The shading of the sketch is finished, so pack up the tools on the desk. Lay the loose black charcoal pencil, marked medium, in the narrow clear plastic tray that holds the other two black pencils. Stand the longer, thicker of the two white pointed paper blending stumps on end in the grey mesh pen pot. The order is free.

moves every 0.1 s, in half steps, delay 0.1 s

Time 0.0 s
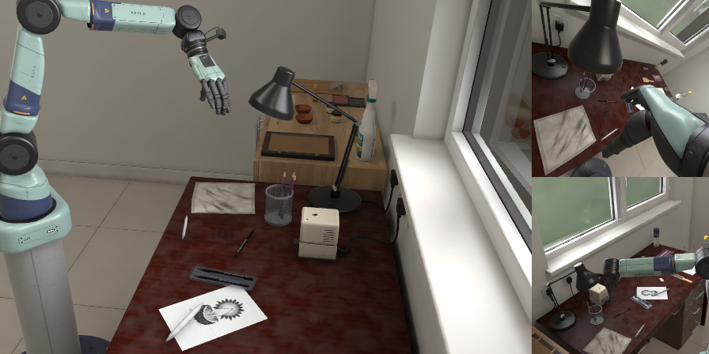C528 R467635612500600500563500423096t515488623i521606624m504606625r487607622l472604602e359571594

hold
Rm500498500
Ri498500500m500481499r500489501l500498501
Ri496500500m500456485r500458494l502476507
Ri495500500m502446462r502437467l506446496
Rm502461457r503451448l507440468
Ri498500500m502484470l505463455
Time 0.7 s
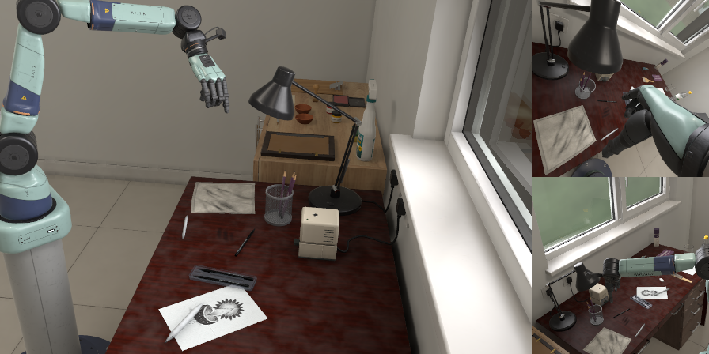C528 R467635612500600500563500423075t515488623i517605624m505552598r489549601l476561605e359571594

Rl501490466
Rm500499494
Rt500501500i500499500m500500496r500501495l500501494
R500506487499498502500t500512501i500489501m500500497
R499514468496498503500t500515501i500487501
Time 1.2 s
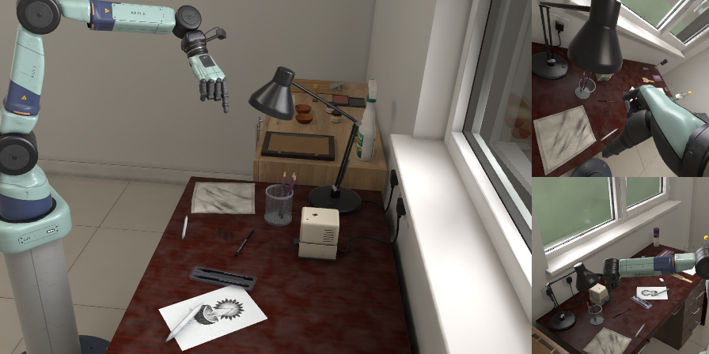C528 R467635611500600500563500423069t515489623i515604624m506544575r490540568l478538561e359571594

R498524442493496505500t500513498i500485494
R496532423492494507500t500511492i500486486
R498540403491492509500t501512484i501487484
R497544392490490510500t501510485i501490489
R497548384488490509500t500511490i501490496
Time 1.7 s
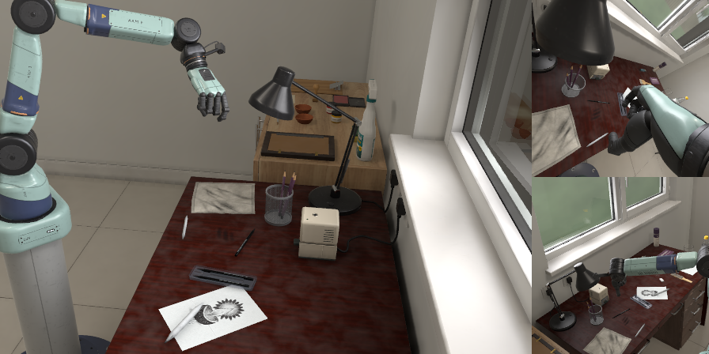C528 R467642595495600494567499426033t516513613i516578610m506544574r490540566l479539560e358570592

R496548382488490509500t501511496
R497550384485490510500t501507499i501495500
R498550383485492510500t500502500i500496500
R497552384487492511500
R495552383488490509500t499500500
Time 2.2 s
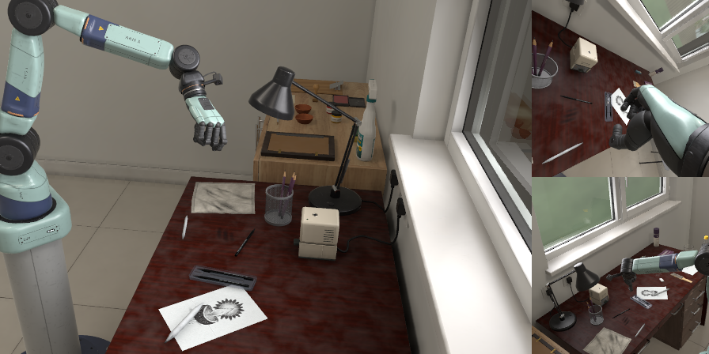C528 R466653567488598483573497431017t517523606i517568608m506544574r490540566l479539560e360570588

R495552383488490509500t500503500
R495554383488490509500t500500499i500498499
R497554384487490511500t501503499i501495498m500500498r500500498l500501498
R496556386485490510500t500501500i500498500m500500499r500500499l500501500
R496558386485490510500t501504499i501497499m500500499r500500498l500500499
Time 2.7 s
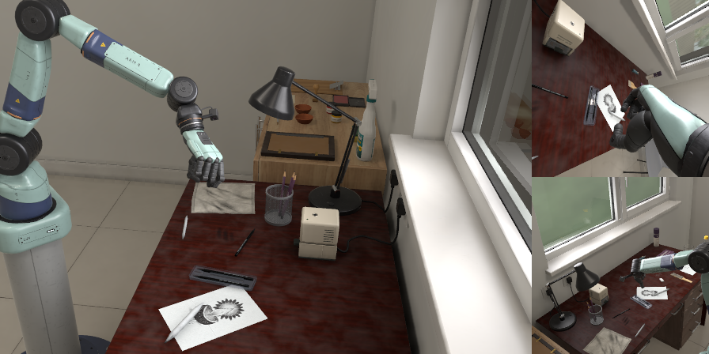C528 R465665539481594472578497438013t517526606i518564607m506544573r490540565l478539559e367573584

R496558386486492508500t500501501i499503501m500500501r500500501l500500501
R497560389488490509500
R497562389488490509500t500499501i499503501
R496566391488490509500i500501500m500500501
R497568392486490508500
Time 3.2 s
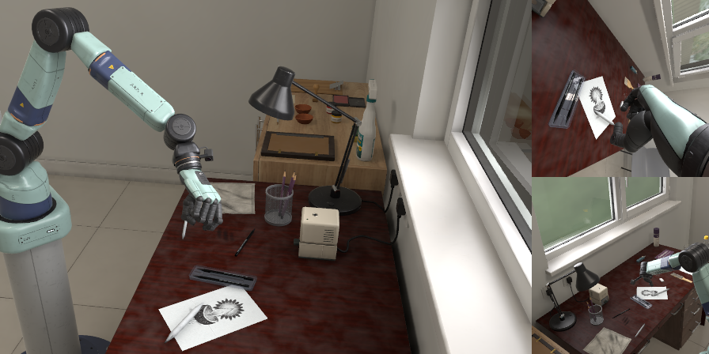C528 R465680512476589461583498444013t517527607i517567608m506543574r490540566l478539560e378578578

R497572396486490508500
R495578400485490510500
R497582414488490509500
R499584431488492509500
R499578456492494507500
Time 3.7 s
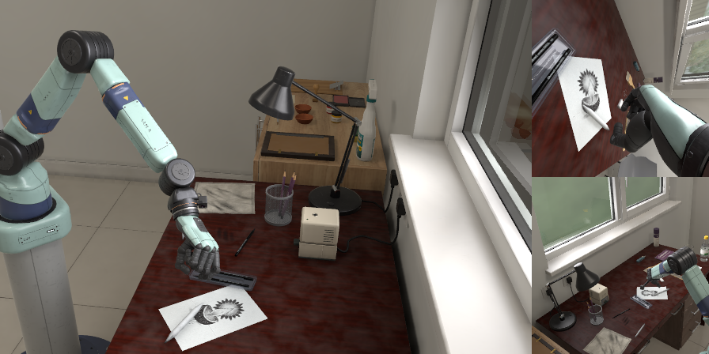C528 R464697489473582450587500451013t517527607i517567608m506543574r490540566l478539560e394590571

R500566479494496503500
R499544493
R502526501
hold
hold
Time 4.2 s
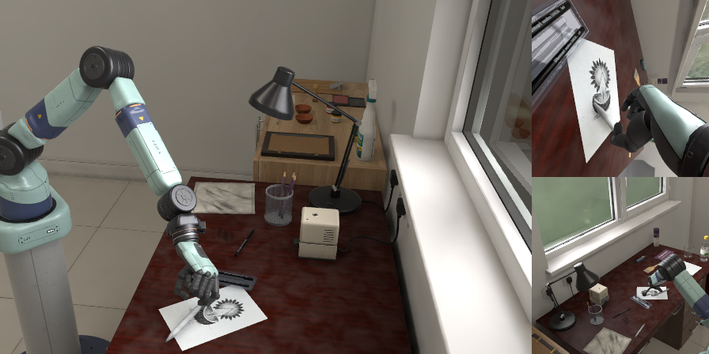C528 R464709485472580447588500453013t517527607i517567608m506543574r490540566l478539560e405601573

R500500500
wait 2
R501514503
R502528505
R503536506
R502532505
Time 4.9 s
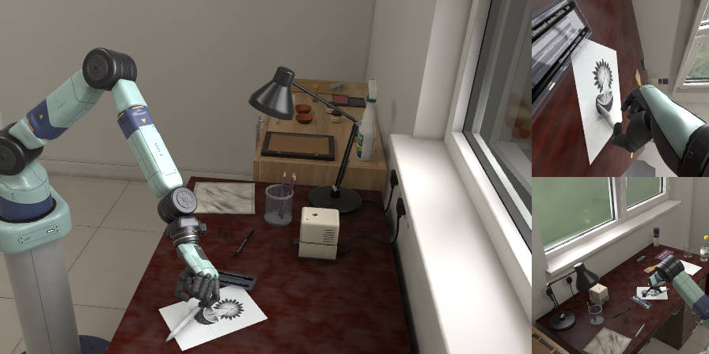C528 R464712485472580447588500453013t517527607i517567608m506543574r490540566l478539560e407603575

R503526506500498500500
R503520504t500505500i500495500
R501514503
R500508500i501495500
Ri501495500
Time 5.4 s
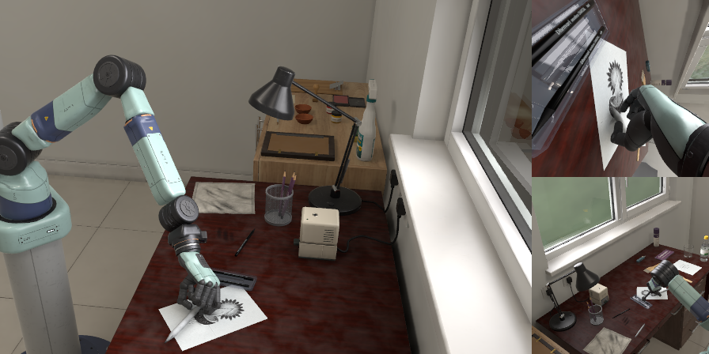C528 R465717486472580446589500454008t517530607i518564608m506543574r490540566l478539560e411608579

Rt500501500i500495500
Rt500502500i500495500
Rt500503500i500495500
Rt501504500i501495500
R500498500t501500499i501498499
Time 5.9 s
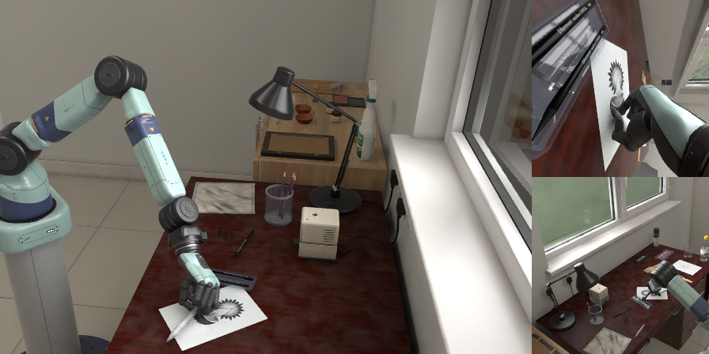C528 R465718486472580446589500454002t517533607i518557608m506543574r490540566l478539560e411608579

R500490500t501503497i501496497m500500498r500500498l501500498
R500480500t501505496i501494495m500500497r500500497
R500466500m500500497r500500497l501500497
R498460499t500507497i501493497m500500497r500500497
R500456500i501493497m500500497r500500497l501500498
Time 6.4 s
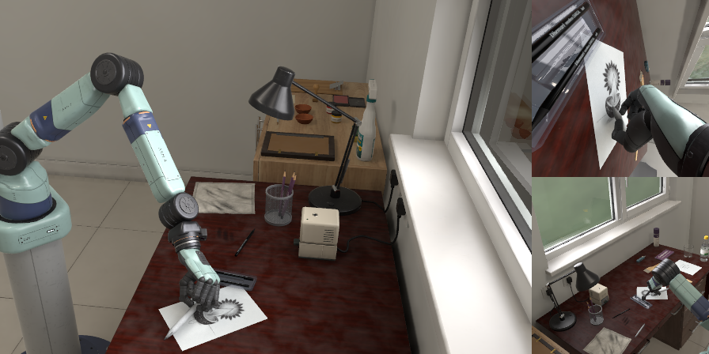C528 R465714486472580446589500454002t518533606i519557608m506544572r490540563l479539557e409605577

R500458500m500500497r500500497l500500498
R500470500
Rm500500497r500500497l500500498
Rm500500497l500501498
Ri502492495m500500497r500501498l500501498
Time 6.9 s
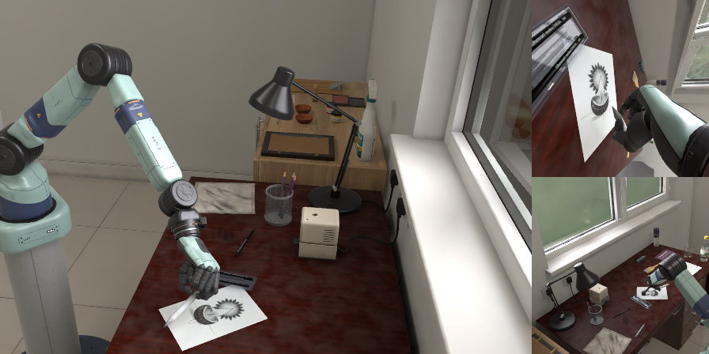C528 R465707486472580446589500454002t517533607i518557608m506544567r490540559l479540554e403599574

Rt501508496m500500497l500501498
R502496501m500501498r499501499
R504484509503500499500
R509468521506500497500m500501499r500501499l500501499
R512450532516498491500
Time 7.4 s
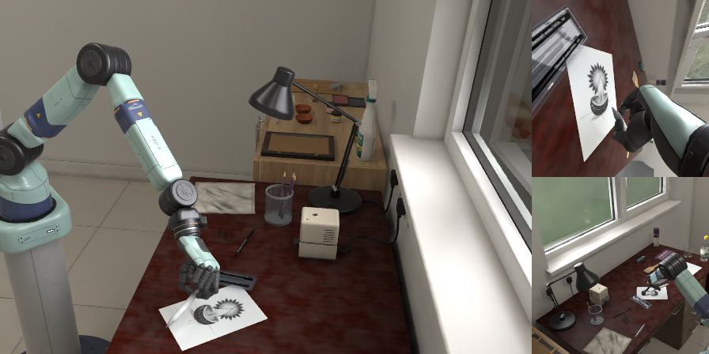C528 R465706487472580447589500454002t518533607i519557608m506544563r490541557l478541552e403598574

R517436539525496488500
R521422545532496483500r499501499
R528416558537494482500
R528414565538494480500i501491495
R531418569540492481500r500501500
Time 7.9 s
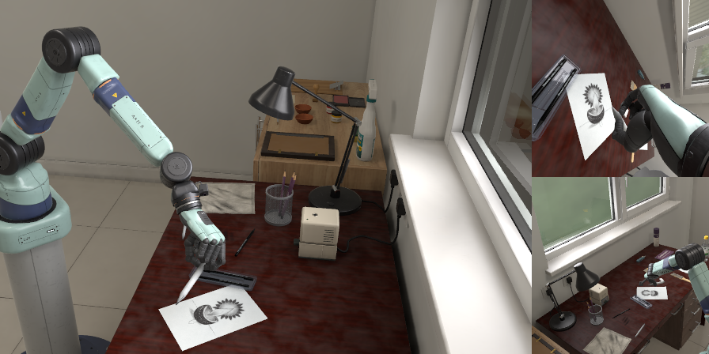C528 R470691497482591463590500456002t518534607i519557608m506545563r490542556l478542551e386585562

R533424573541492479500
R534430575541494479500
R536436581539494478500
R537444584540494481500
R538452585540494481500
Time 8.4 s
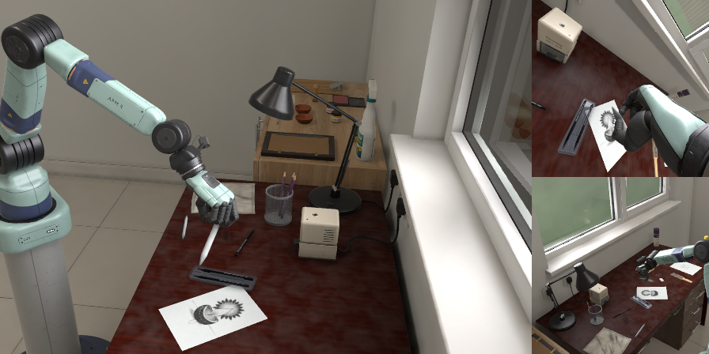C528 R478674516499600493592498461002t518533607i519557608m506545563r490543556l478542551e370580552

R541458588540494481500
R542464591541494479500
R543470592541494479500
R542478594541494479500
R544484595538494480500
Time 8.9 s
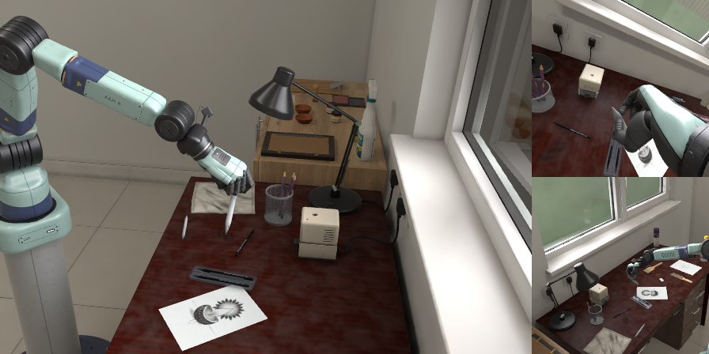C528 R487664538514596525593496465002t518533607i519557608m506545563r490543556l478542551e365581545

R543486596538494480500
R543488596539494478500
R543492596541494479500
R545494597541494479500
R545498597538494480500
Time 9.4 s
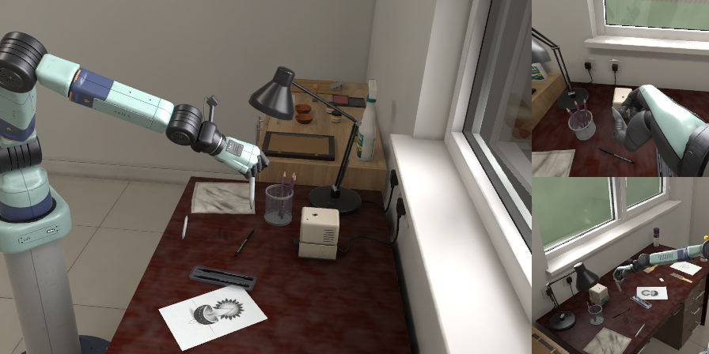C528 R498660562526580554594491467002t518533607i519557608m506545563r490543556l478542551e368588534

R544502595538494480500
R539508587536494481500
R536512576532496483500
R528518558523498487500
R520520543513498493500
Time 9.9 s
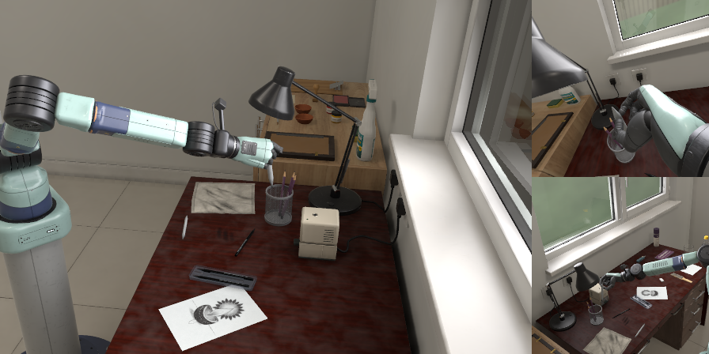C528 R507660584533556576594487469002t518533607i519557608m506545563r490543556l478542551e379607520

R510516524506498497500
R505510512
hold
hold
hold
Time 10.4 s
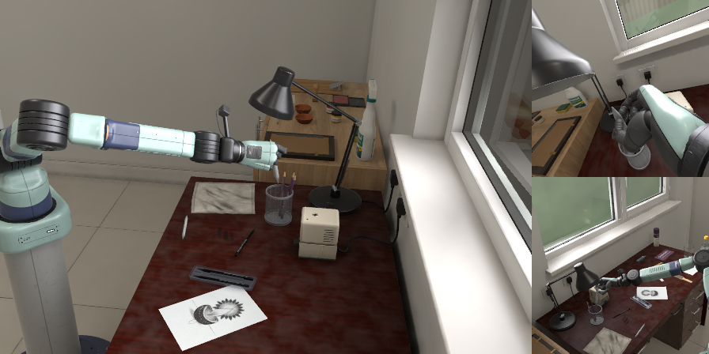C528 R510663590534550580594486469002t518533607i519557608m506545563r490543556l478542551e384616517

R500520500501500498500
R500542500502500496500
R500564500505500496500
R500572500505500496500
R500574500505500496500
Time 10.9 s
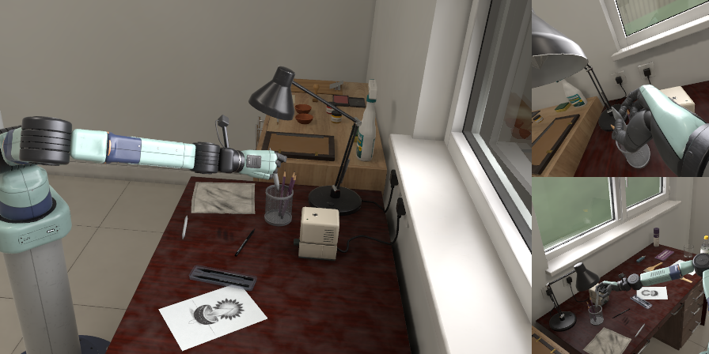C528 R510670590535548581594485469002t518533607i519557608m506545563r490543556l478542551e385623514

R500570500505498496500
R500562500505500496500
R500554500504500497500
R498548499
R501540498
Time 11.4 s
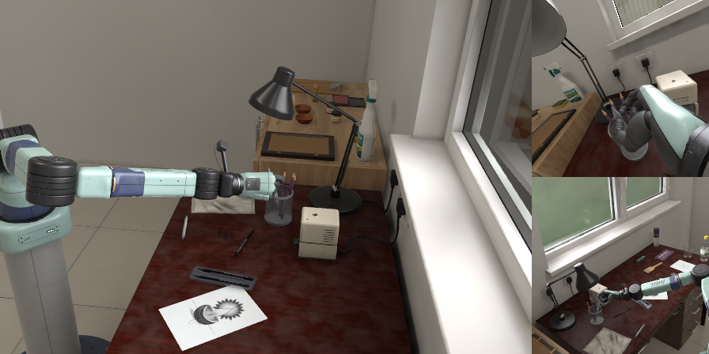C528 R510685591536544582593483468002t518533607i519557608m506545563r490543556l478542551e387644507

R500532500
R500524500
R500514500
hold
hold
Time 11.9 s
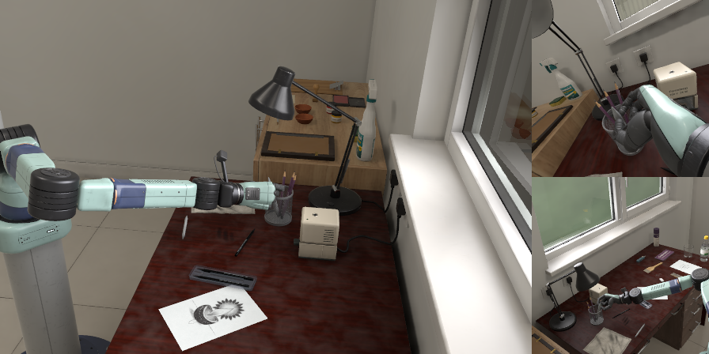C528 R510691590536544582593483468002t518533607i519557608m506545563r490543556l478542551e388652506

hold
R500498500t501506497i501493496
Rt500502499i500498499
R500498500t500499500i500501500
Rt500496501i500503500
Rt500494501i500506500
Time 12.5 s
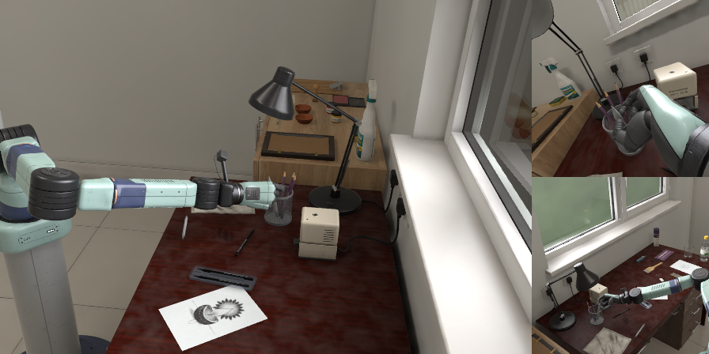C528 R510691590536544582593483468002t518533607i519557608m506545563r490543556l478542551e388651506

Rt500493500i499510500m500499505r500498503l500498504
Rt500496499m500499506r500499503l500499503
Rm500500506r500498506l501498506
Ri499501499m500500506r500499504l501500503
R498496499m500500505l500500503
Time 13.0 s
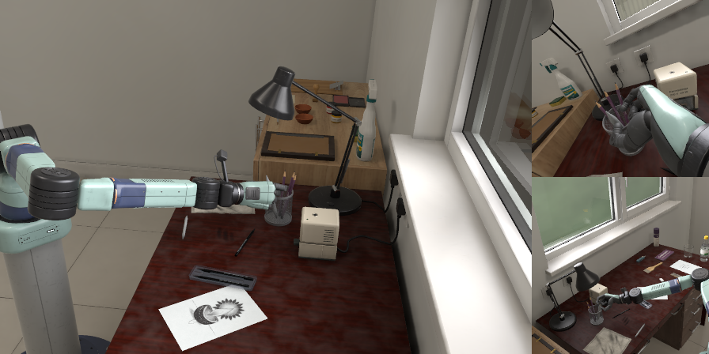C528 R510691590536544582593483468015t518526607i518567608m506544568r490541560l478540555e388651506

R496484498m500500504r500500502l500500502
R491466495t499501500m500500502r500500502
R485448494r500500502
R481436489r500500502l501500501
R480438487494500503500
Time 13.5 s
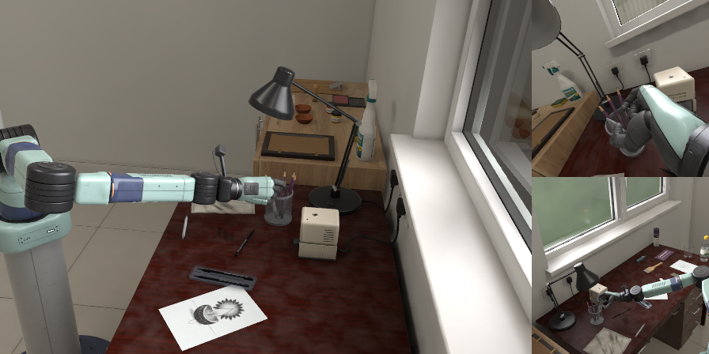C528 R509686590536544582593483468014t517526607i517567607m506544574r490541564l478540558e386646506

R478446481485502506500
R473454474477502513500
R465464463471504516500
R461484449465504518500
R461508442463504518500t501504500i501496500
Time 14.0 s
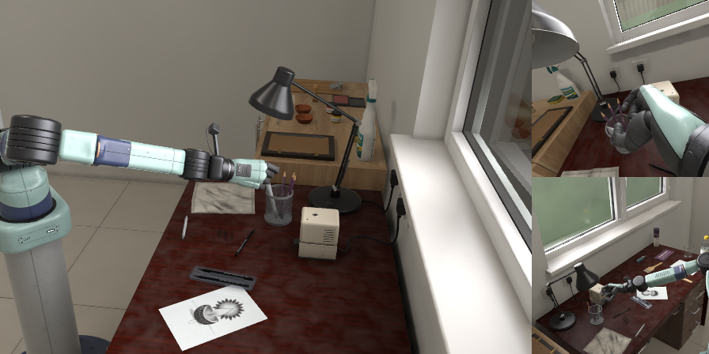C528 R503674584534556575594485469014t517526607i517567607m506544574r490541566l479540559e379618512

R467532439463504521500t500502499i500498499
R474544443463506521500t500503500i500497500
R479554446462506520500t500501499i500498499
R483558452462506520500t500501500i500499501
R484564457462506520500t500501499i500498499
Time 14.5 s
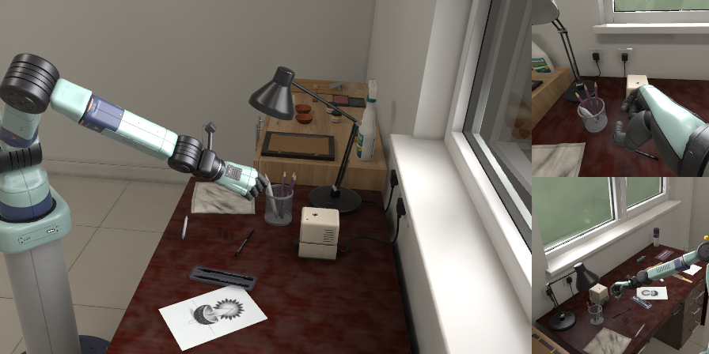C528 R495682570526580554594490469009t517530606i518564607m506544574r490541566l479540559e376595530

R488568464462506520500t500499500i500500501
R490572472462504520500t501502499i501497499m500500499
R494572481462504520500t500500501i500500501m500500501
R497566489465504518500t500500501m500500501
R500556496472504514500
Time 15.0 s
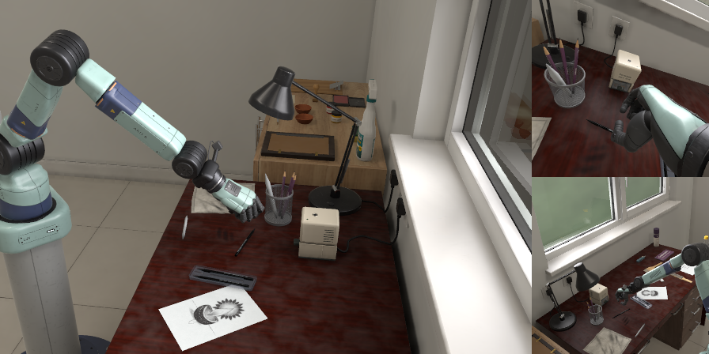C528 R492699560514596526594496467007t518531606i518562607m506544574r490541566l479540559e386588555

R501550498482504508500
R501544503491502504500
R499530502
R500516500497500501500
hold
